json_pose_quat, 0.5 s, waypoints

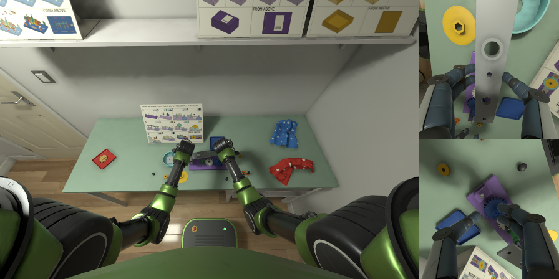R 539 -97 913, -2 0 -100, -87 49 2, 30, tips 0 -24 145, 12 23 147, -12 23 146. L 536 133 914, -1 0 -100, 98 19 -1, 42, tips 0 30 145, 12 -30 147, -12 -30 146. Base. Head 0 57. Camera 104 0 1795, 54 0 -84, 0 -100 0
{"right": {"position": [0.539, -0.097, 0.913], "rotation": [0.008, 0.502, -0.865, -0.007], "gripper": 0.030, "thumb": [0.000, -0.024, 0.145], "index": [0.012, 0.023, 0.147], "middle": [-0.012, 0.023, 0.146]}, "left": {"position": [0.536, 0.133, 0.914], "rotation": [0.004, -0.638, -0.770, 0.001], "gripper": 0.042, "thumb": [0.000, 0.030, 0.145], "index": [0.012, -0.030, 0.147], "middle": [-0.012, -0.030, 0.146]}, "base": [0.000, 0.000, 0.000], "head": [0.001, 1.000]}

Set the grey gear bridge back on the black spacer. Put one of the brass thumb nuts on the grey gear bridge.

{"right": {"position": [0.539, -0.218, 0.886], "rotation": [-0.001, 0.451, -0.893, 0.000], "thumb": [0.000, -0.023, 0.145]}, "left": {"position": [0.536, 0.011, 0.912], "rotation": [0.002, -0.695, -0.719, 0.003], "gripper": 0.027, "thumb": [0.000, 0.014, 0.141], "index": [0.012, -0.017, 0.143], "middle": [-0.012, -0.016, 0.142]}}
